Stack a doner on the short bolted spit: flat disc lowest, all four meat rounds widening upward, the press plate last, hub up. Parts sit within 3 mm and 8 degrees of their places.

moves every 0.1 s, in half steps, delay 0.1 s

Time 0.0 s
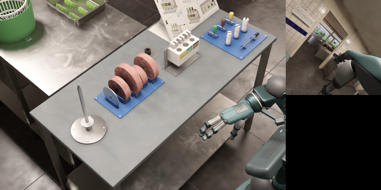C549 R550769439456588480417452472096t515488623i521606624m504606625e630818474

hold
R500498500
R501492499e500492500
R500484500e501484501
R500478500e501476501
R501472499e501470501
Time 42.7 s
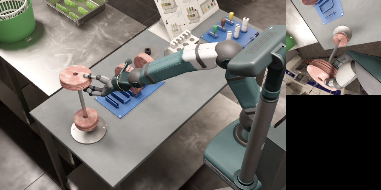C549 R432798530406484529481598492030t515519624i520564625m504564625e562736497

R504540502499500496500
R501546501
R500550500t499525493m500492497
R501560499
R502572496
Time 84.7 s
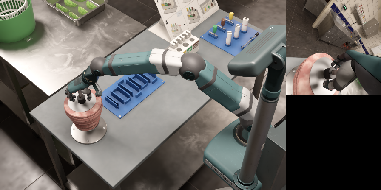C549 R421828534502598517400502503051t515512624i521579625m504578625e533758507

Rt500501500
R500486500
R500466500
R500444500
R501428501
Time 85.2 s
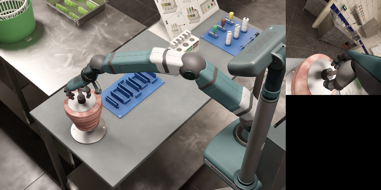C549 R421823534502599517400502503050t515514624i521579625m504579625e533757506

R501414501
R500404500
R511406498
R531416492
R557432488
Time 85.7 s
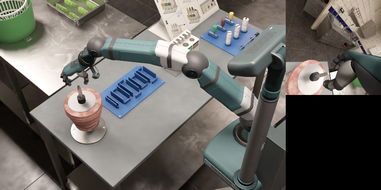C549 R422801534502598517400501503050t515514624i521579625m504579625e535755506

R584450481
R598462476
R603466475
R580474480
R540488490
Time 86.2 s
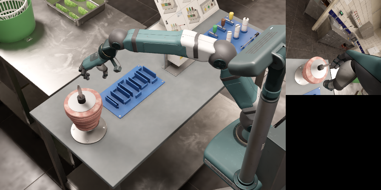C549 R445788528501598518400501503050t515514624i521579625m504579625e557739500

hold
R497502503
hold
hold
hold
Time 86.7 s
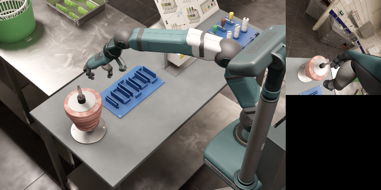C549 R448788528502598517400501503050t515514624i521579625m504579625e561736499

hold
hold
hold
hold
hold
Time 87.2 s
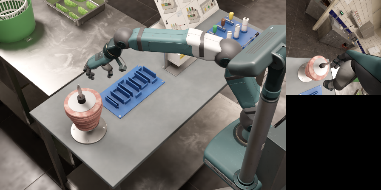C549 R447788528502598517400502503050t515514624i521579625m504579625e561736499

hold
hold
hold
hold
hold
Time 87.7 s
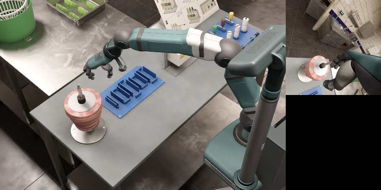C549 R447788528502598517400502503050t515514624i521579625m504579625e561736499

done
